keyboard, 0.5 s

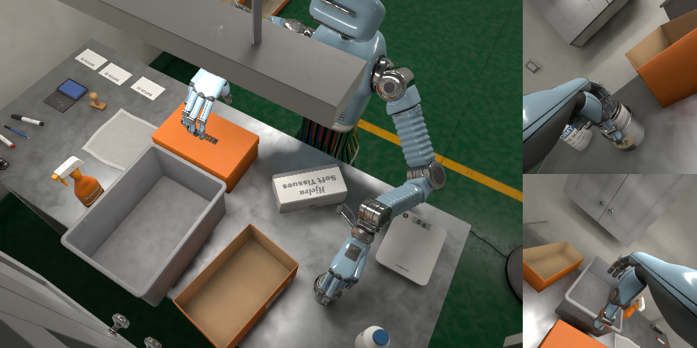R -118 786 651, 0 100 0, -53 0 -85, 108, tips 16 23 126, 25 155 127, 7 155 127, -11 156 122, -28 156 103. L 205 1114 303, -11 98 -17, 51 20 83, 72, tips 16 -43 128, 26 -131 127, 6 -132 127, -10 -65 57, -22 -63 51. Camera 1188, 1 86 52, 100 -1 0

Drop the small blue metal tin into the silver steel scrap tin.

L> f7 x13 thumb 0 10 -1 index 1 -9 0 middle 0 -9 0 little -1 0 1
